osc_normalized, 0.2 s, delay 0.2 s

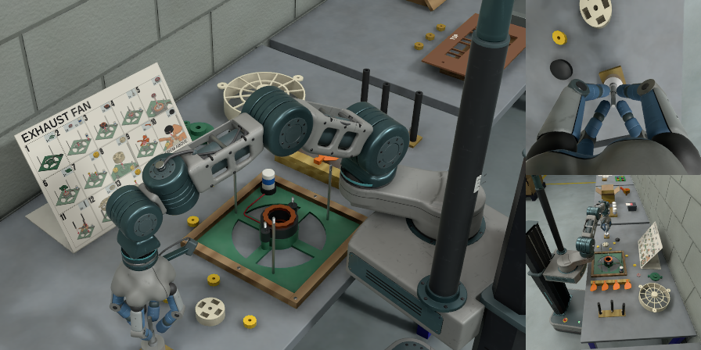R 256 588 902, 0 0 -100, -62 78 0, 23, tips 0 -21 157, 21 0 157, 0 21 157, -21 0 158. Base. Camera -609 1089 2024, 58 -52 -63, -67 -74 0

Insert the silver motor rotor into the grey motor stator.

[-0.002, 0.000, -0.011, 0.000, 0.000, 0.000, 0.71, 0.000, 0.000, 0.000, 0.000, 0.000, 0.000, 0.000, 0.000, 0.000, 0.000, 0.000, 0.000, 0.000, 0.000, 0.000]
